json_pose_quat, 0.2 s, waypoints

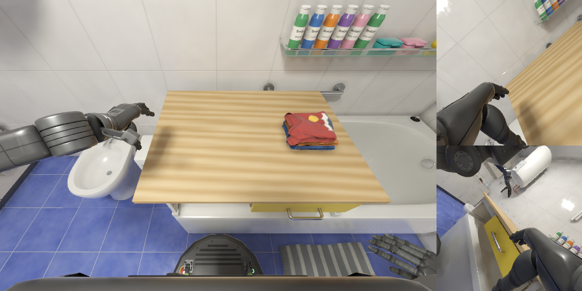R 110 -478 802, 47 35 -81, 44 70 56, 96, tips 15 -12 123, 22 106 124, 4 106 126, -13 107 122, -28 105 102. L 442 235 988, 30 -5 -95, -94 16 -31, 96, tips 15 13 123, 21 -106 124, 4 -106 126, -12 -107 122, -28 -103 103. Base. Head 0 50. Camera 89 -1 1365, 61 0 -79, 0 -100 0
{"right": {"position": [0.110, -0.478, 0.802], "rotation": [0.178, 0.295, 0.904, 0.253], "gripper": 0.096, "thumb": [0.015, -0.012, 0.123], "index": [0.022, 0.106, 0.124], "middle": [0.004, 0.106, 0.126], "ring": [-0.013, 0.107, 0.122], "little": [-0.028, 0.105, 0.102]}, "left": {"position": [0.442, 0.235, 0.988], "rotation": [0.102, -0.637, 0.755, -0.119], "gripper": 0.096, "thumb": [0.015, 0.013, 0.123], "index": [0.021, -0.106, 0.124], "middle": [0.004, -0.106, 0.126], "ring": [-0.012, -0.107, 0.122], "little": [-0.028, -0.103, 0.103]}, "base": [0.000, 0.000, 0.000], "head": [-0.001, 0.871]}

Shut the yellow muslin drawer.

{"done": true}
